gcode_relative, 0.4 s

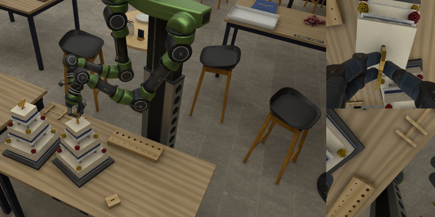R 347 -310 1033, -1 0 -100, -55 -84 0, 124, tips 0 -71 145, 12 70 147, -12 70 147. L 493 -103 1125, -6 -1 -100, 100 2 -6, 0, tips 0 9 145, 12 -7 147, -12 -9 147. Base. Camera 1208 977 2293, -61 -44 -66, -64 77 7

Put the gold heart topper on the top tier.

T1 G91 G1 X0.0 Y0.0 Z0.0 A0.0 B0.0 C0.0 S123.8
T2 G91 G1 X0.2 Y-0.1 Z-6.4
